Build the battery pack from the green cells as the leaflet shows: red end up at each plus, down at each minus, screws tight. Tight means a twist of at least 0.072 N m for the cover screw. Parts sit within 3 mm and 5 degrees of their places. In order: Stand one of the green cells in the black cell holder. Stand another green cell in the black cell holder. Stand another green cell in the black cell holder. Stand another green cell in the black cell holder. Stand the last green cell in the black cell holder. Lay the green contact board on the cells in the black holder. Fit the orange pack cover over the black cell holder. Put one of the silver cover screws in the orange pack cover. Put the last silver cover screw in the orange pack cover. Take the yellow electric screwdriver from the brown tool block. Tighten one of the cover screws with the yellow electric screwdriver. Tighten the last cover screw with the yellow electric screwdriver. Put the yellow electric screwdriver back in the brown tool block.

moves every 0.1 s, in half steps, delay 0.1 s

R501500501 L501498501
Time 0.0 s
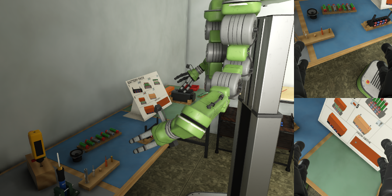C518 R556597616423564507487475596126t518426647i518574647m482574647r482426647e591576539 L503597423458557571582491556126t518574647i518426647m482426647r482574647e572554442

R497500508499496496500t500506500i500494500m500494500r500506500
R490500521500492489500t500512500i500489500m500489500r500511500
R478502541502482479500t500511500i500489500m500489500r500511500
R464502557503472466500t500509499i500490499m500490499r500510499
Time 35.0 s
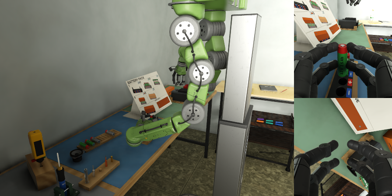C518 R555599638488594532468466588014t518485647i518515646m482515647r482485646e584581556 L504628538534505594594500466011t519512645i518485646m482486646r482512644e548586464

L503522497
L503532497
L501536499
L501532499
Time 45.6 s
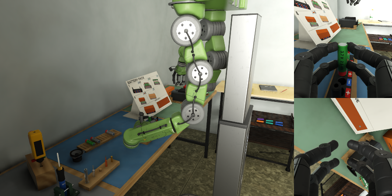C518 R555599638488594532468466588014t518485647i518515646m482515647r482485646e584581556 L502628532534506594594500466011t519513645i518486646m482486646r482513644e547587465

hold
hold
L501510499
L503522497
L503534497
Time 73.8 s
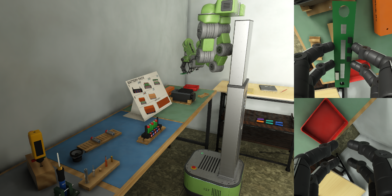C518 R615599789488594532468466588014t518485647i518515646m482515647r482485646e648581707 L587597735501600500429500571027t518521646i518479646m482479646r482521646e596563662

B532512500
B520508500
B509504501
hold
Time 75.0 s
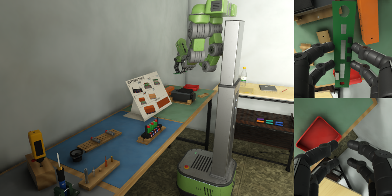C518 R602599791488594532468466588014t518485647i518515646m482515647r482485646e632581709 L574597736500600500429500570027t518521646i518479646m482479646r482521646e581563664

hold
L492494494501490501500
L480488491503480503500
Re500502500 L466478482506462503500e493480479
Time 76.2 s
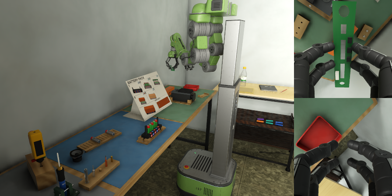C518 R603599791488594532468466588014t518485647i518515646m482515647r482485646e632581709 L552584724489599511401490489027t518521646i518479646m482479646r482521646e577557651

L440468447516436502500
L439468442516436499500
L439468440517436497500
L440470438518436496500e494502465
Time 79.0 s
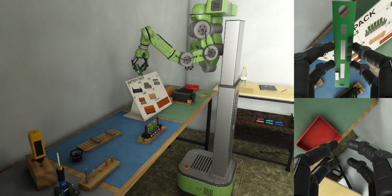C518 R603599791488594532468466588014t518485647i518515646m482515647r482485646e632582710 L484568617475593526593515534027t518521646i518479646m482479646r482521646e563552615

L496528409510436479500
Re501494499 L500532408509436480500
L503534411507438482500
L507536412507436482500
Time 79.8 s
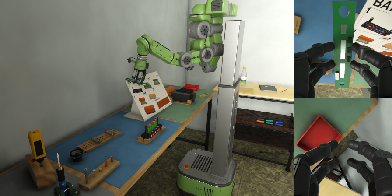C518 R603599790488594532468466588014t518485647i518515646m482515647r482485646e632582710 L485583581482597519529486595027t518521646i518479646m482479646r482521646e558552604

L531558414500436483500
L537562414497436483500
L541566416497434483500
L545570420496434484500
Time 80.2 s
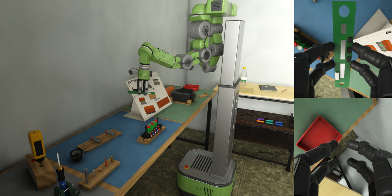C518 R603599790488594532468466588014t518485647i518515646m482515647r482485646e632582710 L491596563488598513482485597027t518521646i518479646m482479646r482521646e558554600

L551572423495436486500
L555576425495436486500
L558578427493436487500
L559578432492438489500e513532487
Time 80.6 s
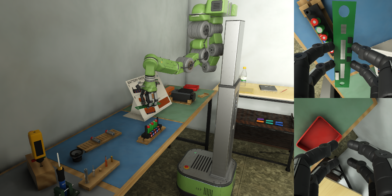C518 R603599790488594532468466588014t518485647i518515646m482515647r482485646e632582710 L502611547494600507439491579027t518521646i518479646m482479646r482521646e560558596

Re500496497 L558572439490444490500e514534489
L547556454493458493500
L532536469493472496500
L517520486
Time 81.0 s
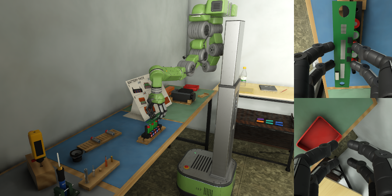C518 R603599790488594532468466588014t518485647i518515646m482515647r482485647e632581709 L512625535499600502415498552027t518521646i518479646m482479646r482521646e562564593

L506504497497496500500
hold
Lt500485494i500519493r500481493
hold
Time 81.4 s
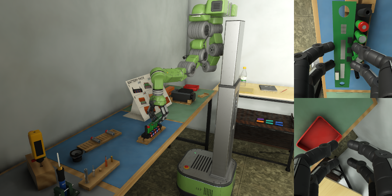C518 R603599790488594532468466588014t518485647i518515646m482515647r482485647e632581709 L513626534500600501413499549027t518521646i518479646m482479646r482521646e563565592

hold
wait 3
L494500506
L486500511
L473502518
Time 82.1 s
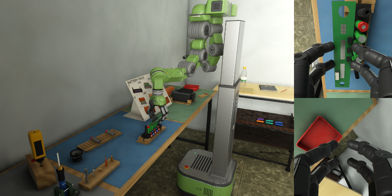C518 R603599790488594532468466588014t518485647i518515646m482515647r482485646e632581709 L513626534500600500413500549026t518521646i518478646m482479646r482521646e563565593

L464504521499502499500
L469508519
L479510512
L490514507
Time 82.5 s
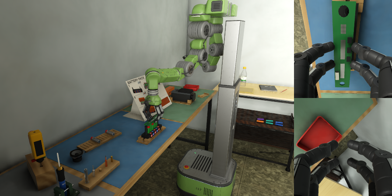C518 R603599790488594532468466588014t518485647i518515646m482515647r482485647e632581709 L506628538501600500413501550026t518521646i518478646m482479646r482521646e560564593

L497514503
L503510500
L503506500
hold
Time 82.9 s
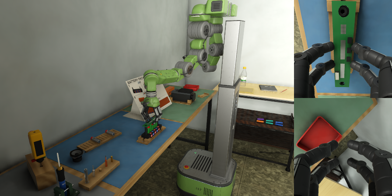C518 R603599790488594532468466588014t518485647i518515646m482515647r482485646e632581709 L505630539501600500413501550026t518521646i518478646m482479646r482521646e559565593

hold
hold
L503504500
L503508500t500489496i500515495m500515495r500485495
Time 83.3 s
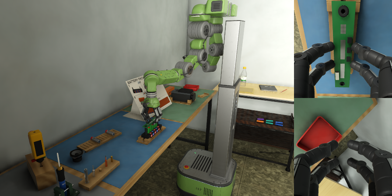C518 R603599790488594532468466588014t518485647i518515646m482515647r482485647e632581709 L505631539501600500413500550026t518521646i518478646m482479646r482521646e559565593

Lt500496499i500505499m500505499r500495499
Lt500501500i500499500m500499500r500501500
Lt500501500i500499500m500499500r500501500
Lt500502500i500499500m500499500r500502500
Lt500502500i500498500m500498500r500502500
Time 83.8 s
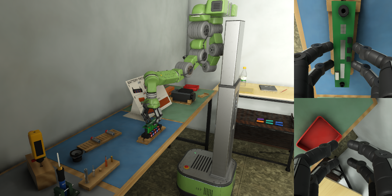C518 R603599790488594532468466588014t518485647i518515646m482515647r482485646e632581709 L505632539500600500413500550030t518522646i518476646m482476646r482523646e559566593

Lt500502500i500498500r500502500
hold
Lt500502500m500498500r500502500
L501488501i500499500
L501476501t500503500i500497500m500497500r500503500
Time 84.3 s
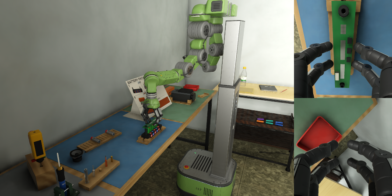C518 R603599790488594532468466588014t518485647i518515646m482515647r482485647e632581709 L505632539501600500413501550035t518525646i518474646m482474646r482525646e559566593

L494456508501504501500t500508500i500492500m500492500r500509500
L484442518501508501500t500512500i500488500m500489500r500512500
L464428535504516501500
L445424553507524504500m500494500
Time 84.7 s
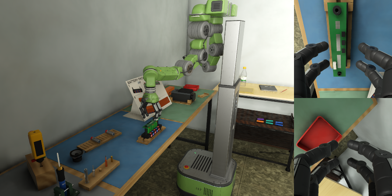C518 R603599790488594532468466588014t518485647i518515646m482515647r482485647e632581709 L502623541500600500415499553054t518535646i518465646m482466646r482535646e559563594

L434422567510532507500
L431424575510534507500e470468509
L431422578508536509500e469470511
L434422581510538510500
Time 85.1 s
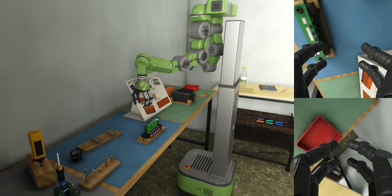C518 R603599790488594532468466588014t518485647i518515646m482515647r482485647e632581709 L489607555496600506429493570061t518538646i518462646m482462646r482538646e554556596

L438422585511542511500
L442424590511544511500
Re500502500 L448424592510544513500e477450519
Re500504500 L453424595511546514500e480452519
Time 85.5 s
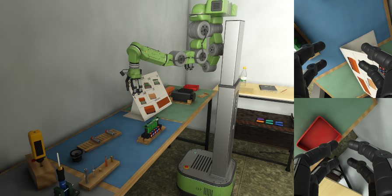C518 R603599790488594532468466588014t518485647i518515646m482515647r482485647e632581709 L476592573492599514454483587061t518538646i518462646m482462646r482538646e548549599

Re500504500 L460426600511546514500e483460522
Re500504500 L469428603511548514500e484470524
L476430607511548517500e488478525
L484434610511550517500
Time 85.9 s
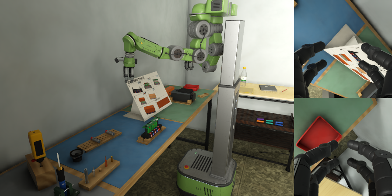C518 R603599790488594532468466588014t518485647i518515646m482515647r482485647e632582709 L467577594488596524487475596061t518538646i518462646m482462646r482538646e544540603

L497440615510552519500
L505444617510552519500e504494533
Re500498500 L518452619508552520500e507510533
L526458619508554520500e509516533
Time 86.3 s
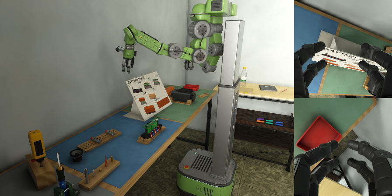C518 R603599790488594532468466588014t518485647i518515646m482515647r482485646e632582710 L466565618486593534525470592061t518538646i518462646m482462646r482538646e544537610

L538468619507554518500e516516534
Re501498499 L548478618507552518500e522520534
Re500492497 L555486617504552518500e526528536
Re500492497 L563492614504550518500e529532533
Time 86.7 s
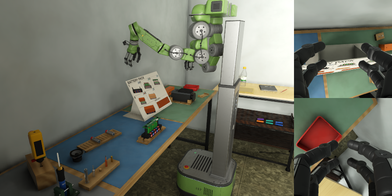C518 R603599790488594532468466588014t518485647i518515646m482515647r482485646e632582709 L474559643488590543561473574061t518538646i518462646m482462646r482538646e548541617

Re500496500 L570504610503548517500e533534532
L575510609501546516500
L576518605500544514500
L579526602501542513500
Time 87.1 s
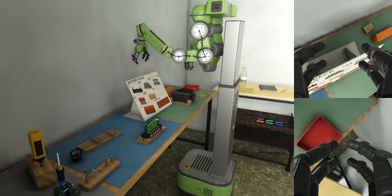C518 R603599790488594532468466588014t518485647i518515646m482515647r482485647e633581709 L488559666491588546585482549061t518538646i518462646m482462646r482538646e555547624

L580534598500540511500
L583540595498538513500
L583546592497538511500
Re500498500 L583552589497538508500e532534519
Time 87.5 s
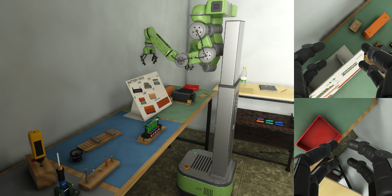C518 R603599791488594532468466588014t518485647i518515646m482515647r482485647e633581709 L504567686496588547597492524061t518538646i518462646m482462646r482538646e562555629

L579556585497534508500
L578562583496532507500
L575568580496532507500
L572572580496532507500
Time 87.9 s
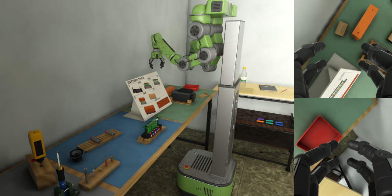C518 R603599791488594532468466588014t518485647i518515646m482515647r482485646e633580709 L521579704502590543600498500061t518538646i518462646m482462646r482538646e568563633

L569578578494532506500
L565582576493530504500
L560588573494528503500
L555592572494528503500
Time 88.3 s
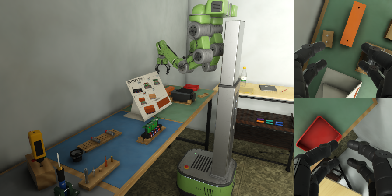C518 R603599791488594532468466588014t518485647i518515646m482515647r482485647e633580709 L535595720507592537597501478061t518538646i518462646m482462646r482538646e570569639

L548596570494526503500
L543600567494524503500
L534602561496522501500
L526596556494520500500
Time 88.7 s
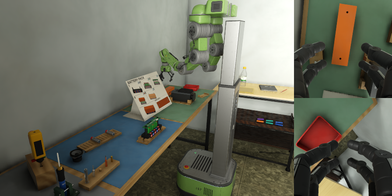C518 R603599791488594532468466588014t518485647i518515646m482515647r482485647e633580709 L545616735512594531592501460061t518538646i518462646m482462646r482538646e571573647

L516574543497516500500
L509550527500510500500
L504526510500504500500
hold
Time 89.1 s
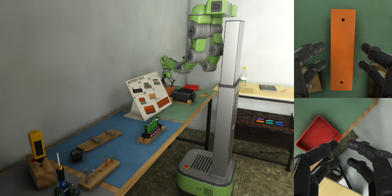C518 R603599791488594532468466588014t518485647i518515646m482515647r482485646e633580709 L548630743515595526587500450061t518538646i518462646m482462646r482538646e569574655

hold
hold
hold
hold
